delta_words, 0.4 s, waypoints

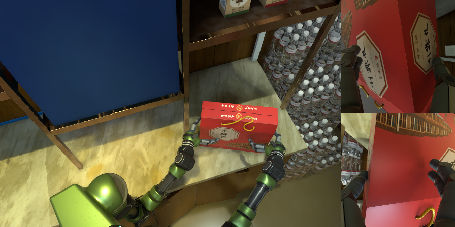R 388 1365 640, -25 52 82, -91 17 -38, 109, tips 0 -63 146, 12 63 146, -12 63 146. L 120 1388 702, 72 32 62, -56 -27 79, 126, tips 0 73 146, 12 -74 147, -12 -74 147. Camera 1571, -4 86 50, 100 5 0

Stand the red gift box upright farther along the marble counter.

R right 5 down 2 away 2 ccw 2 close 23t500526503i500500500m500500500 L left 11 down 2 near 1 cw 2 close 22t500474507i500500500m500500500
